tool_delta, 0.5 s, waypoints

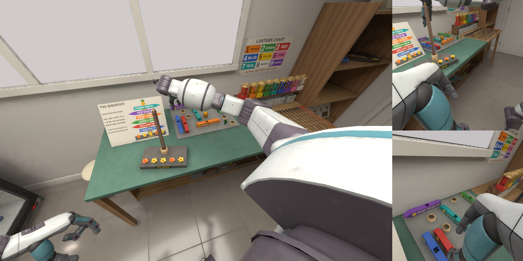R -136 506 777, -21 96 19, 67 0 74, 20, tips 21 30 153, 23 86 155, 9 55 93. L -365 561 50, 46 87 -20, -38 -1 -92, 35, tips 21 -20 153, 21 -96 154, 9 -55 93. Base. Head -39 44. Camera 751, 0 70 72, 100 0 0

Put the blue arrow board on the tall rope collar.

R461505659479511559499t500500500i500500500m500500500 L500500500500500500501t500499500i500500500m500500500 B500500500
